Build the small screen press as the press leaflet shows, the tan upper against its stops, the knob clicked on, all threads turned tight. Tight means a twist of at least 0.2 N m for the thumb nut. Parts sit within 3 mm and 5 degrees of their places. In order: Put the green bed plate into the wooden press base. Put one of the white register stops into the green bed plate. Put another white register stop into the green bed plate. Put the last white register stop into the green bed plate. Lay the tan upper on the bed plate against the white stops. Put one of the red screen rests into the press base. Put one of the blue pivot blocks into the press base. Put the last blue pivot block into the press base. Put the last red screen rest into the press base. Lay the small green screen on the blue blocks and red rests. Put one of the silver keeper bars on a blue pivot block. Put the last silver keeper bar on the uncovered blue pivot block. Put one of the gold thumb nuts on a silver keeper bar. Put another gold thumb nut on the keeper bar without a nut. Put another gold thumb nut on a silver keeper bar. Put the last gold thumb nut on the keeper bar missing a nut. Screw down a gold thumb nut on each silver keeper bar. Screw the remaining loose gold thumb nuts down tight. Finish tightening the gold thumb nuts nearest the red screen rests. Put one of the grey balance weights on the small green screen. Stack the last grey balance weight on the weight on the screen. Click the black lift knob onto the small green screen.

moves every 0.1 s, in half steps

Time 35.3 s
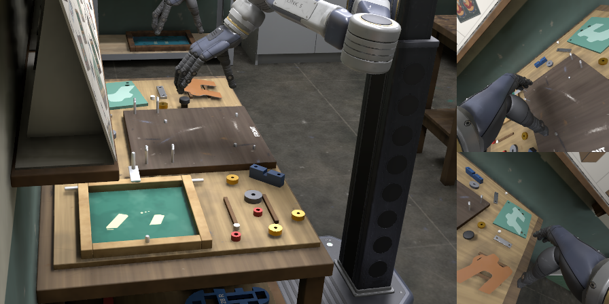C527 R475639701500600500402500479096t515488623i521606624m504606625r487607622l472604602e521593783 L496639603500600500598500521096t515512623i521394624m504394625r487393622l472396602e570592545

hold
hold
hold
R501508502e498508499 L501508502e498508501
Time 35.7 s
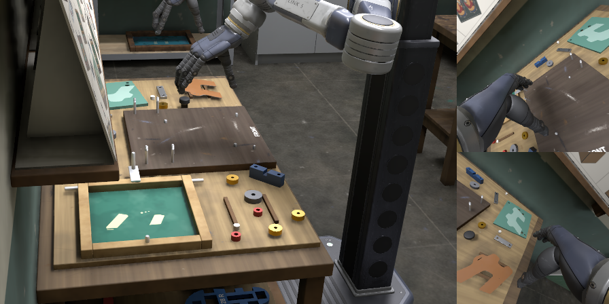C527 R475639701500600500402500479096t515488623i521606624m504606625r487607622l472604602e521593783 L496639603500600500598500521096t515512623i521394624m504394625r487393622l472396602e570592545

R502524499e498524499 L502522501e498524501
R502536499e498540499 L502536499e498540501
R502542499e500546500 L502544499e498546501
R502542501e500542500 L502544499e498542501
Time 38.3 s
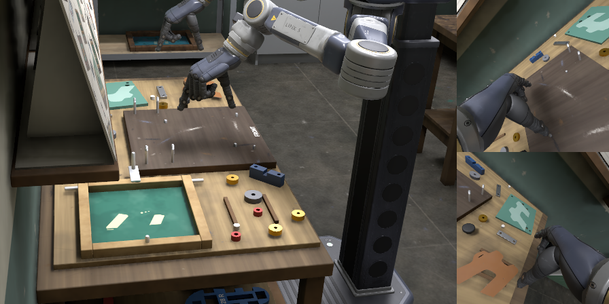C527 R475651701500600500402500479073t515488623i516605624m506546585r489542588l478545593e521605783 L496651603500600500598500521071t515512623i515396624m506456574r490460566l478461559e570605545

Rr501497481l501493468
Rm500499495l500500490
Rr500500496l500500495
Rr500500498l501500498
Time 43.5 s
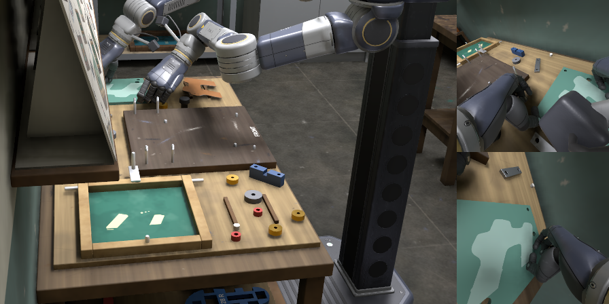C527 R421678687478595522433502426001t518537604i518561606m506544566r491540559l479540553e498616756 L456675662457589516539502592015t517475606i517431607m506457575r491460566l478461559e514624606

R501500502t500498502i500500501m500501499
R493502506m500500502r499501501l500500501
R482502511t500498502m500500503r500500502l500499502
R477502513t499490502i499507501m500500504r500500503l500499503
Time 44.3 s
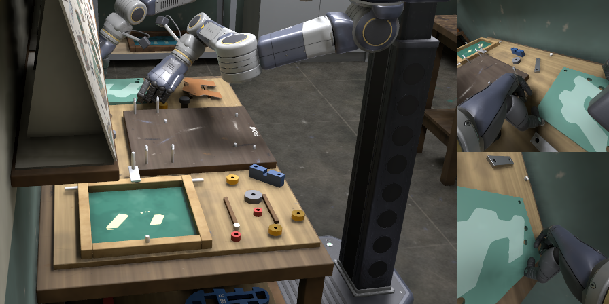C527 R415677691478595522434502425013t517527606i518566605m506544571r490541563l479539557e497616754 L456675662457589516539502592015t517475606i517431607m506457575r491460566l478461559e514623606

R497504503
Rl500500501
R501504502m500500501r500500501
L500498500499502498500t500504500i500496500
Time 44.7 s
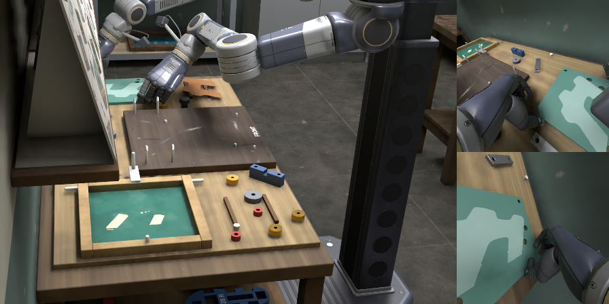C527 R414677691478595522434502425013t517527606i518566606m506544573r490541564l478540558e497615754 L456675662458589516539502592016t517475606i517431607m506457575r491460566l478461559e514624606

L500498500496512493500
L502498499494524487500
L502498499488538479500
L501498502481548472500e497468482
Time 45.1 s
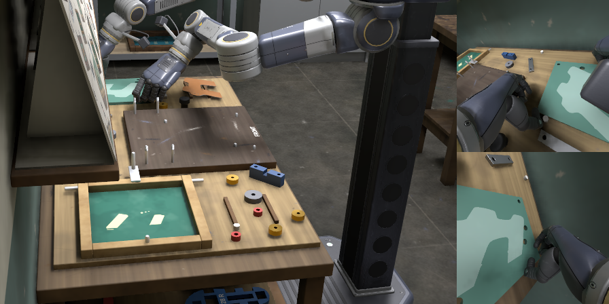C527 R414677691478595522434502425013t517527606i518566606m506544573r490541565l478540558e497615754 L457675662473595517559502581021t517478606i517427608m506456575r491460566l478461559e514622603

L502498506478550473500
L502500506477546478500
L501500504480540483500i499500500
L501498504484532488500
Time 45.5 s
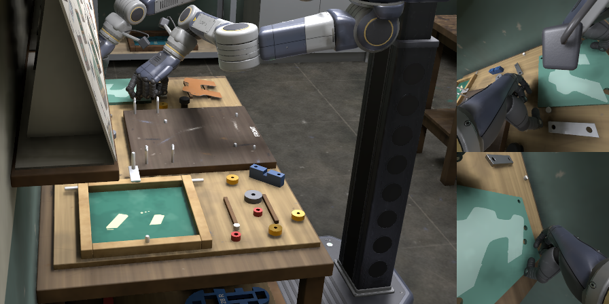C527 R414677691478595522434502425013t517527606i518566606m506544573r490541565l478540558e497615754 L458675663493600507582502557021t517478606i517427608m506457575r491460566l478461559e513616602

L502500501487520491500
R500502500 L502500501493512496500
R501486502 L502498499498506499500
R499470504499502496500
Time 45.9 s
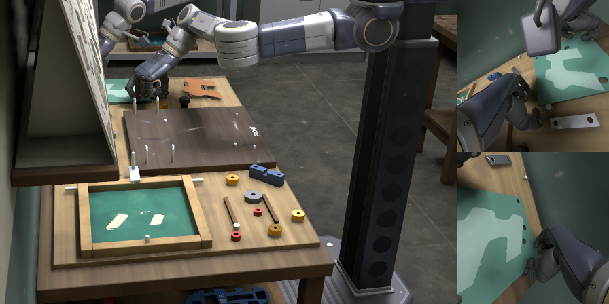C527 R414676691479595522433502425014t517526606i517568607m506544573r490541565l478540558e497615754 L458675663497600502587502550021t517478606i517427608m506456575r491460566l478461559e513615603

R492470515486504489500t500499501i500501501m500500502r500500501l500500501
R484484530475508480500 L504498499
R480500539470508475500t500499500m500500501
R481506537471508477500
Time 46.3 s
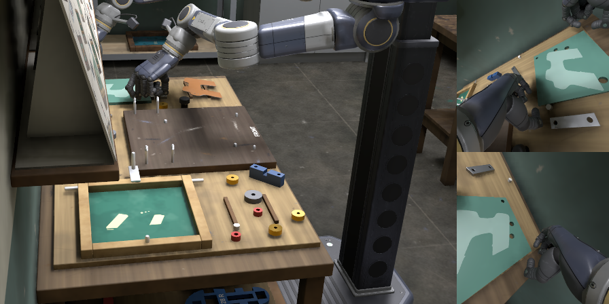C527 R411674697495600505430500429015t517526606i517568608m506544574r490541566l478539559e497618755 L458675663497600502587502550021t517478606i517427608m506457575r491460566l478461559e513615603

R489508526479506483500
R494504514487504491500
R497500505494502495500
hold
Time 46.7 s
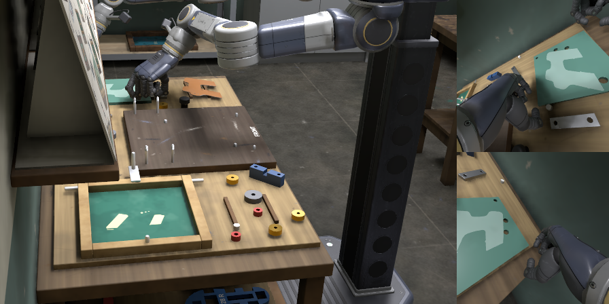C527 R409675700502600496428499431015t517525606i517568608m506544574r490541566l478539559e497621753 L458675663497600502587502550021t517478606i517427608m506457575r491460566l478461559e513615603

hold
hold
L502508499
L502518499
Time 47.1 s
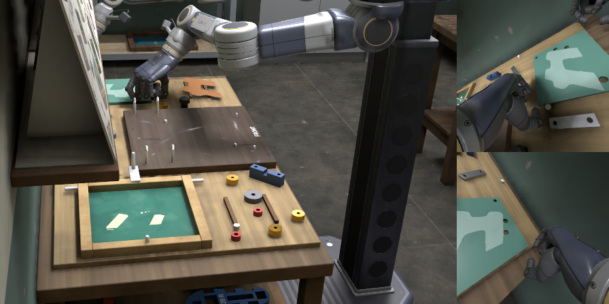C527 R409675700502600496428499431015t517525606i517568608m506544574r490541566l478539559e497621752 L458677663497600502587502550021t517478606i517427608m506457575r491460566l478461559e513615603

R504498499 L502518499e499502504
L501514498e499502504
L493508496500498500500
L486502494500494500500
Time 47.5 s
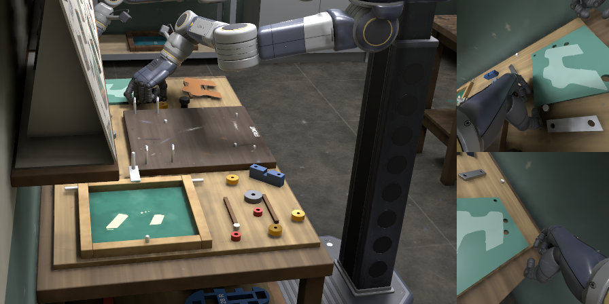C527 R409675700501600497428499431015t517525606i517568608m506544574r490541566l478539559e497621753 L456680663497600502586502551021t517478606i517427608m506456575r491460566l478461559e513616604

L481498493500488500500
L481498491500484500500
L480498489500480500500
L480498489500474500500
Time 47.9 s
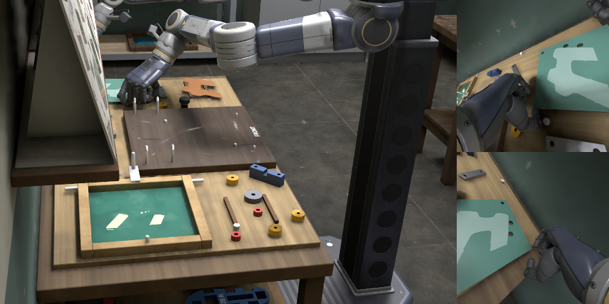C527 R409675700501600497428499431015t517525606i517568608m506544574r490541566l478539559e497621753 L452679661497600502578501562022t516479607i517427608m506457575r491460566l478461559e512617607

L482500489500472500500
L487498491500476500500
L494498493501486502500
hold
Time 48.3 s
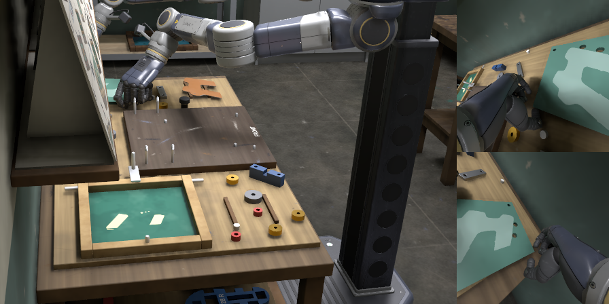C527 R409675700501600497428499431015t517525606i517568608m506544574r490541566l478539559e497621753 L449679660497600502568501573022t516479607i517427608m506456575r491460566l478461559e512618612

hold
R494498500507496508500 L494498495i500504500
R485498500515492515500 L489498497501500502500t501495499i501504499m500500499
R487498500515492515500 L497498503512500513500t501489497i502509497m500500497r500500497l501499498e501500481
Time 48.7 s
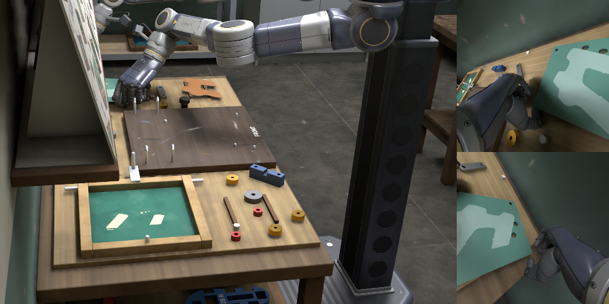C527 R407675701495600503431498428015t517525606i517568608m506544574r490541566l478539559e497621752 L448679659495600503568502573018t516477606i517431607m506456574r491460566l478461559e512618613

R491498498510496512500 L509500510524500524500t502483495i503513494
R498498499506498507500 L513498509524500526500t502486495i502511495m500500497r500500497l501500497
L513498509520502519500t500505501i498494503m500500502r499500502l500500502
L508500506511502509500t500511504l500500502
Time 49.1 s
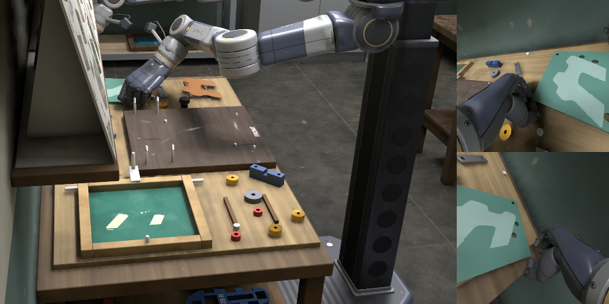C527 R406675701491599506432498427015t517525606i517568608m506544574r490541566l478539559e496620752 L449679662478596519569501573005t517468604i518438604m506457573r490460564l479461558e513620603

L504500501503500503500t499510504r500500502l500500502
Li499494504r500500501
Li500498501
Li500501500
Li500501499
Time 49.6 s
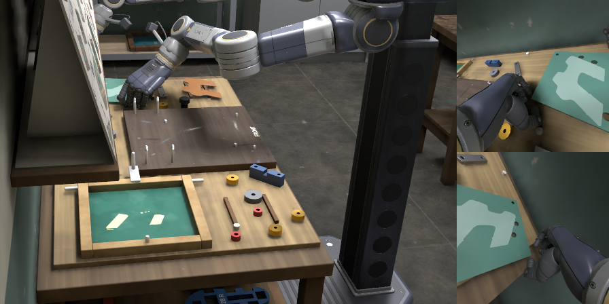C527 R406675701491599506432498427015t517525606i517568608m506544574r490541566l478539559e496620752 L449679662478596519569502573015t517475606i517431608m506456574r490460566l479461559e514620603

L502498499
R502498499
R501504502500502500500 L499500498500502500500
R499516502500504500500 L494506493500504500500
R501524502500506500500e498506492 L493508492500504500500
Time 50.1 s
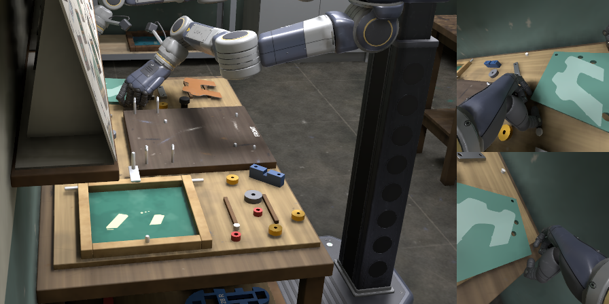C527 R405677701491599506430498428015t517525606i517568608m506544574r490541566l478539559e496621751 L448679662478596519570501572016t517475606i517432607m506456574r490460566l479461559e514621602

R502522499
R500514500
hold
R501500498
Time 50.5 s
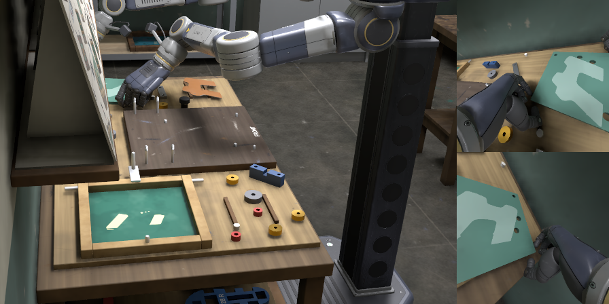C527 R405680702491599506429498429015t517525606i517568608m506544574r490541566l478539559e496622751 L448680662479596520571501571016t517475606i517432607m506456574r490460566l479461559e514621602

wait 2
Lt500498500
hold
R501500498
Lt500498501
R501500498
hold
Lt499498501
Rt500504500i500496500 L499508496t500495500i501504500
R506500492i500495500 L494508502
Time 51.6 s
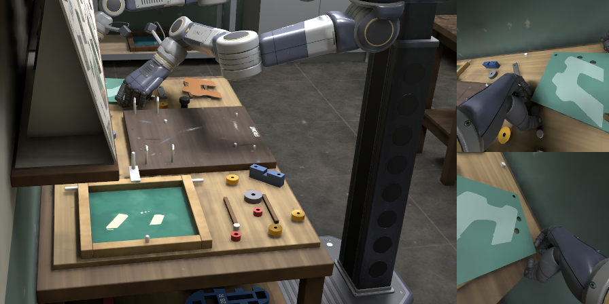C527 R405680701491599506429498429014t517526606i517567608m506544574r490541566l478539559e496622751 L448679662479596520571501571016t517475606i517432607m506456574r490460566l479461559e514621602

R511500488t501504500i501495500 L491508505i500505500
R511500488t501503500i501495500 L491508505i500502500
Rt500498500i500499500 L495508504i500499500
Rt501500499i501496498m500500499l501500499 Li500499500
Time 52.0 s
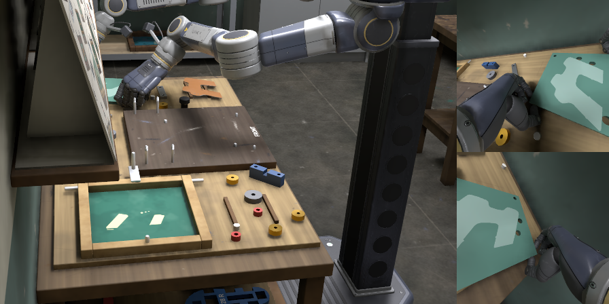C527 R406680701491599507429498430010t517529607i517564609m506544574r490541566l478539559e497622751 L447680663479596519570501571012t516473605i517435608m506456574r490460566l479461559e513621603

Rt501504498i501494497m500500497r500500497l501500497 Lt502496501
Rt501506497i501493496 L496506501t502501501i500501500
R507502490t501505498m500500497r500500497 Lt502498500i500504498m500500499r500500499
Rt502506498i502492497m500500497r500500497l501500498 Lt502495499i501507497m500500497r500500497l500500497
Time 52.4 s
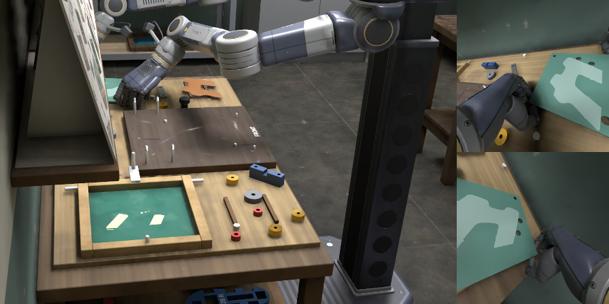C527 R406680701491599507429498430009t516530605i518564607m506544571r490541563l479540557e497622751 L447680663479596519570501571012t515472605i517434608m506456574r490460566l479461559e513621604

R507498490i501492497m500500497l501501498 L496504501t503494499i501508497
R508482491m500500497r500500497l500501498 L498488501m500500497r500500497e497486503
R510462491m500500497r500500497l500500498 L501466502m500500497r500500497l501499498
R519440493 L508440506501502502500t503493498m500500497l501499498
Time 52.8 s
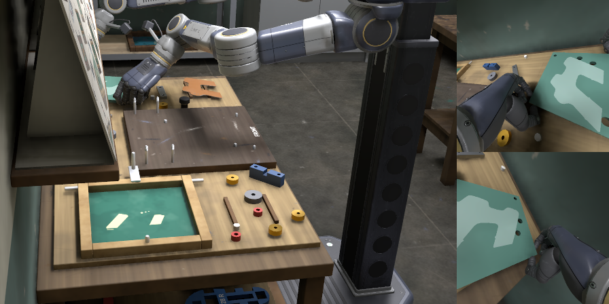C527 R406677701491599507429498430008t516530606i518563608m506544567r490541559l479540554e497620752 L446677662479596519570501571011t515472606i517434608m506456570r490460562l479460556e513618603

R527426494m500500497r500501497l500501498e505460524 L519428509m500500497r500500497l501499498
R532426495 L524426510m500500497l500500498
R529434494 L521434508m500500497r500499497l500500498
R523452493m500501498r499501499l500501499 L513452509
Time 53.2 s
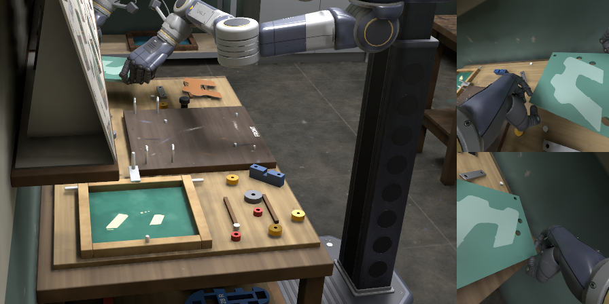C527 R410662702491599507429498430008t516530606i518563608m507544564r490541557l478541552e499613758 L451663663479596519570502571011t515472606i517434608m506456566r490460559l479460553e513612601

R516470491 L508468506m500500497r500499498l500499498e497482505
R512484490 L504482505e499486502
hold
Lm500499499r500499499l500499499
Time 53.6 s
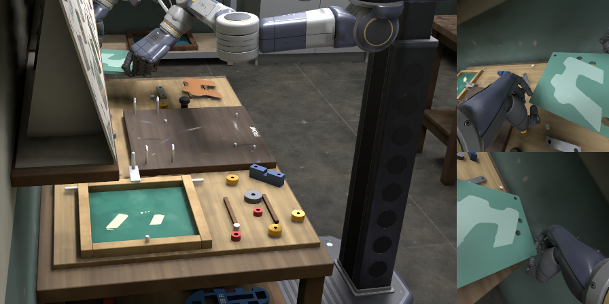C527 R412659702491599507429498430008t516530606i518563608m506545563r490542556l478542551e499611760 L452659664479596519570501571011t515472606i517434608m506456563r490459556l478458551e513610601

hold
hold
Lr499498499 B500503500
B500512500
B500526500
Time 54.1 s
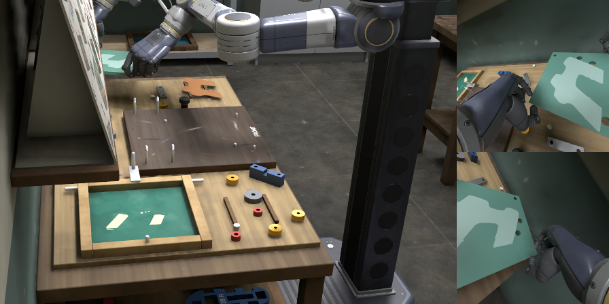C527 R412659700491599506429498430008t516530606i518563608m506545563r490542556l478542551e500611758 L453659661479596519571502571012t515472606i517434608m506455563r490457556l478458551e513610599

L501494498 B500539500
B500549500
B499556500
B499560500
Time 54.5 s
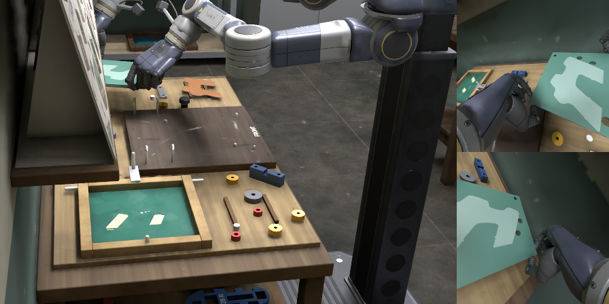C527 R417659676491599507429499430008t516530606i518563608m506545563r490542556l478542551e504611738 L458659638479596519570501571012t515472606i517434608m506455563r490457556l478458551e518610578

B500561500
B500559500
B499554500
B499546501
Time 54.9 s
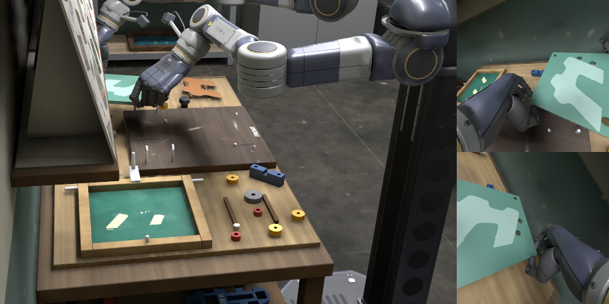C527 R423659652491599507429499430008t516530606i518563608m506545563r490542556l478542551e510611712 L463659613479596519570501571012t515472606i517434608m506455563r490457556l478458551e523610554

B500535501
B500523500
hold
hold
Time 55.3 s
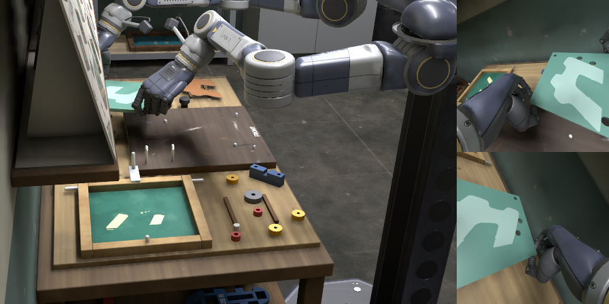C527 R425658643491599507429499430008t516530606i518563608m506545563r490542556l478542551e512611702 L465659605479596519570501571012t515472606i517434608m506455563r490457556l478458551e526610543

hold
hold
hold
hold
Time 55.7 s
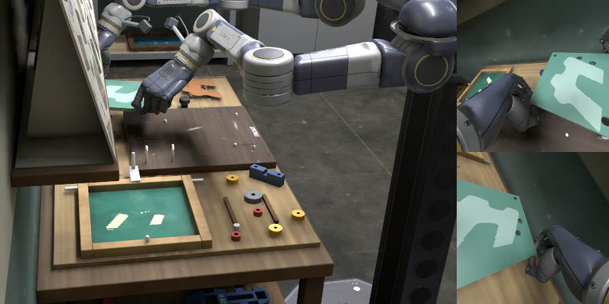C527 R425659644491599507429498430008t516530606i518563608m506545563r490542556l478542551e512611702 L465659606479596519570501571012t515472606i517434608m506455563r490457556l478458551e526610543

R535496492500512500500 L507496490501514502500
R563496501500526500500 L515496479501530502500
R584496501500536500500 L518494470500540500500
R593496498500542500500e534466544 L520494467502544499500e532498422
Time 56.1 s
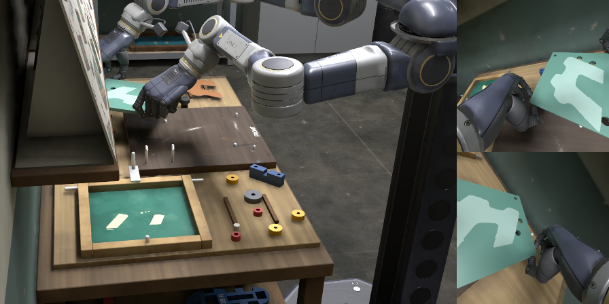C527 R437659646493599509415498447008t516530606i518563608m506545563r490542556l478542551e518608710 L468659600484596523584501554012t515472606i517434608m506455563r490457556l478458551e529610532

R596496495498542501500e531468537 L518494470502544499500
R598498492498542499500e521474521 L517496472500546500500
R597500491499542498500e511478509 L514496477500546500500t504493497i501506497
R595498489500542500500 L513496482502544501500
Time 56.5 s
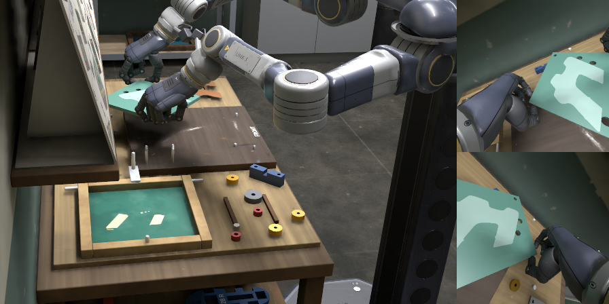C527 R457659647496599510403498477008t516531606i518563608m506545563r490542556l478542551e524602717 L472659593492596527597501524012t515472606i517434608m506455563r490457556l478458551e538610517

R594496485500540500500 L515494485502544501500
R595496483499540498500 L514494490500544500500e528500467
R594498479499540498500 L515496494500544500500e525498472
R591502478500540500500t503505498r500501499 L513498496502544499500e522504477
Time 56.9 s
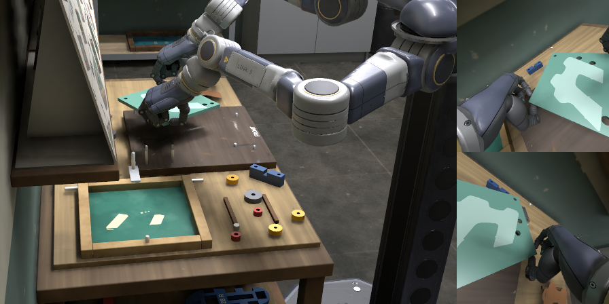C527 R477659645499600510400498508008t516531606i518563608m506545563r490542556l478542551e523601716 L475659589501596527600501492011t515471606i517434608m506455563r490457556l478458551e545611508

R590504474500540500500 L515502500502542499500e518510482
R590508472500540500500e449506440 L516506504502542499500e508516493
R587514471499540498500e447486424 L516514506502542499500e507522496
R580522468499538498500e447466411 L517522510502540501500
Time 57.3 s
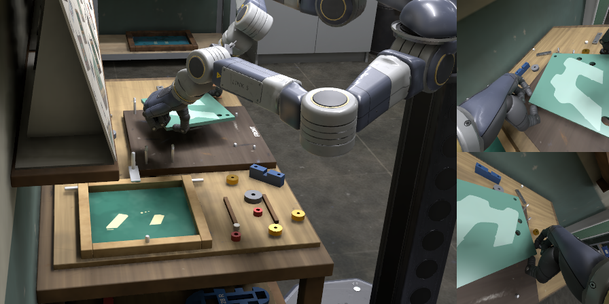C527 R496662640502600509408499538008t517531606i518563608m506545563r490543556l478542551e513600704 L477662588510596526593501463011t515471606i517434608m506455563r490457556l478458551e548614506

R567534472500532500500e455470409 L518534511500534500500
R553542476500524500500e465482421 L516542512500528500500
R534536482500518500500e475494436 L514538513500520500500
R519524488500512500500e485500456 L512524511502512499500
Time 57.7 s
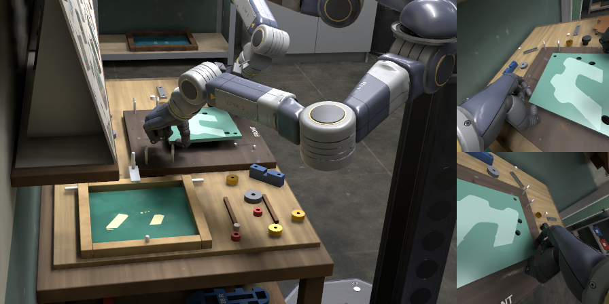C527 R507671637504600509415499553008t517531606i518563608m506545563r490543556l478542551e506596688 L479670589514596524585500447011t516471606i517434608m506455563r490457556l478458551e549621507

R508510493e494498479 L509510510
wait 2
R498496494
L507498508
hold
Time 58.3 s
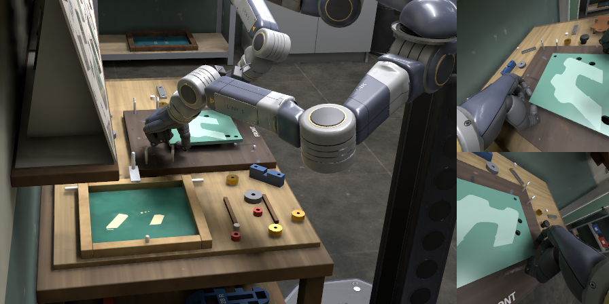C527 R508672637504600508416499554008t517531606i518563608m506545563r490543556l478542551e505596686 L479671589515596524584501446011t516471606i517434608m506455563r490457556l478458551e549622507

hold
R499502496503500503500e496496485 L505504511502502501500
R499508496504502505500e493490475 L505512511503502503500
R496510495e495486476 L505514509503502503500
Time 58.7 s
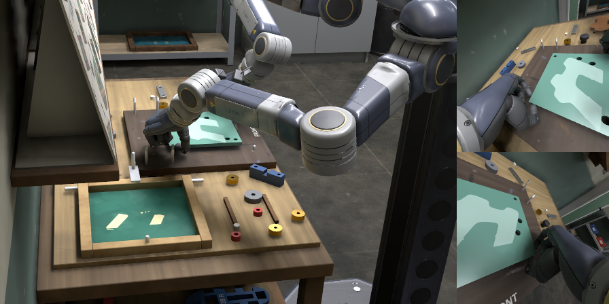C527 R508673637503599510416497555008t517531606i518563608m506545563r490543556l478542551e504595684 L479673589513596525584502446011t516471606i517434608m506455563r490457556l478458551e549623507

R496510495e497488484 L507512508502502501500
R496510495500500500500 L507512508
R496508495 L507510508
R498504494
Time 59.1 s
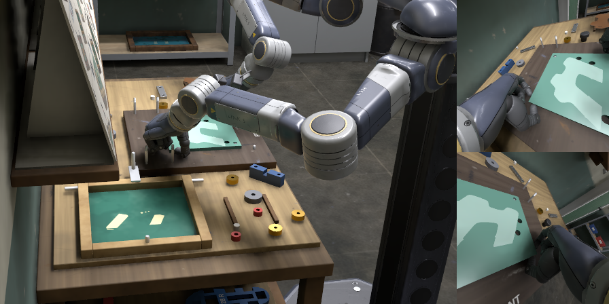C527 R507675637502599511416496555008t517531606i518563607m506545563r490543556l478542551e504594682 L479675589513596526584503446011t516471606i517434608m506455563r490457556l478458551e550625507

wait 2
R502498493 L510498507
R505494490 L514492504
R504488491 L514488504
R502484491 L512484505
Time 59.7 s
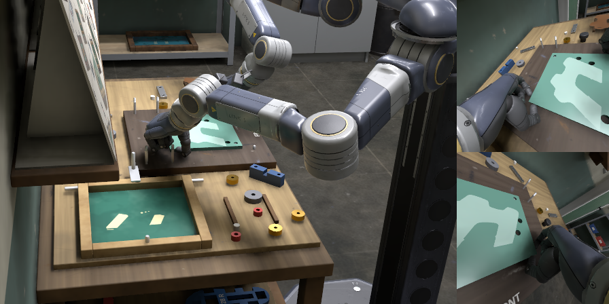C527 R508674637503599511417497555008t517531606i518564608m506545563r490543556l478542551e504594682 L479674589513596526584503446011t516470606i517434608m506455563r490457556l478458551e551625506

R502480491 L510482505
R502482493 L510484507
L510488507
hold
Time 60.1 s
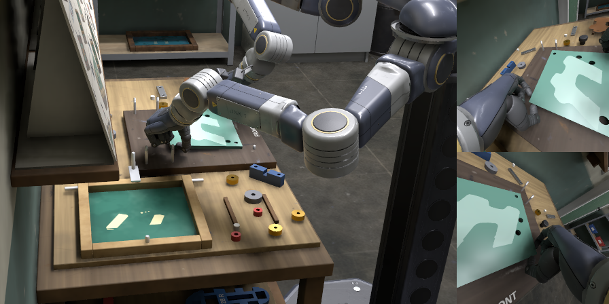C527 R508672637503599511417496555009t517530607i518563608m506545563r490543556l478542551e504593682 L479671589513596526584503446011t516470606i517434608m506455563r490457556l478458551e551624506

hold
R502496491
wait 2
R498502494493498490500 L507504508493500490500
R496508495486498481500 L503508510488500481500
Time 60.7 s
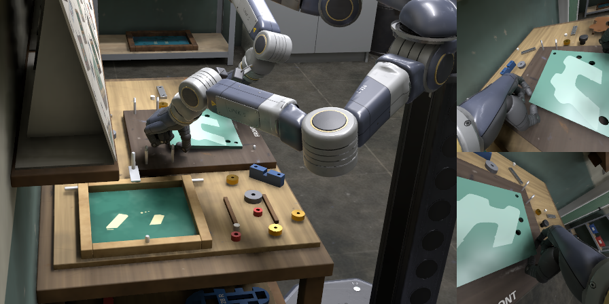C527 R508672637506599509416500555009t517530607i518563608m506545563r490543556l478542551e505593684 L479672589516596524584500446011t515470606i517433608m506455563r490457556l478458551e549623507

R496510495488500487500 L505510509491502484500
R498510494e502500508 L507508508
R498508492 L508508506
R498506492 L508510506
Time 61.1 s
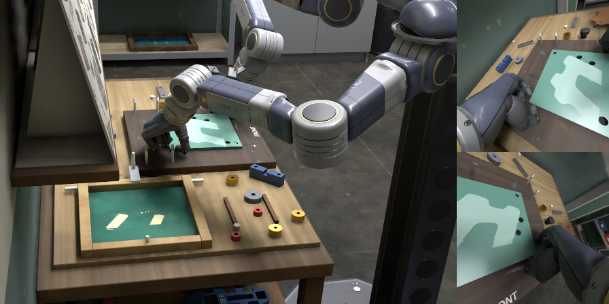C527 R508675637512599505417507555008t517530607i518563607m506545563r490543556l478542551e506593688 L479674589522595520584492446011t516471606i517434608m506455563r490457556l478458551e546622510

R498504492
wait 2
Rt501503499i500497500 L506502507t502497499i500504499
R500502494t500500501i500499500 Lt500499500i500501500
R501500498t500498500i500501500 L503500503t500502500i500498500
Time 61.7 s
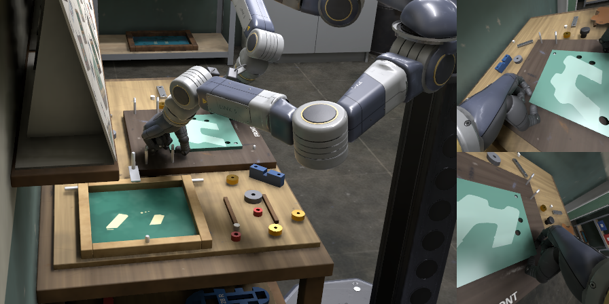C527 R508675637511599505417507555009t517530607i518563607m506545563r490543556l478542551e506594688 L479674589522595520584492446011t515471605i517434608m506455563r490457556l478458551e546622510

R502496501t500497500i500503500 L502494501t500503500
R499480504t500496501i500504500 L502474499t500502500e496482499
R492464509500502500500t500497500 L502454499t501502500m500501504r500502504l500502503e493468498
R465464531499506502500t500498499m500499503r500498502l500499502 L504444499t501501501m500502507l500501503
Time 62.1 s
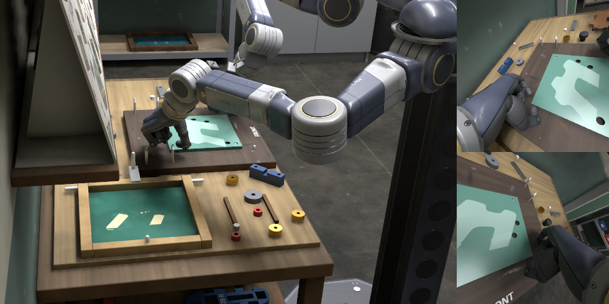C527 R507671638512599504417508555015t517526608i518567607m506545563r490543556l478542551e508591691 L479669589523595520583492446014t516473605i517432608m506456563r490457556l478458551e545618509

R438474551499510504500i499501501m500499507r500499503l500499503 L507444494t501501501m500501509r500502507l500501503
R418480568498514507500i499501501m500498507r500498507l501498505 L519454465497496503500t501501501l501502504
R409486574498516509500m500500506l500499503e543508569 L534468432493492506500m500499504r500500504
R407494575498516509500m500500505l501498503 L549476403492490509500r500500502l501501503e580484433
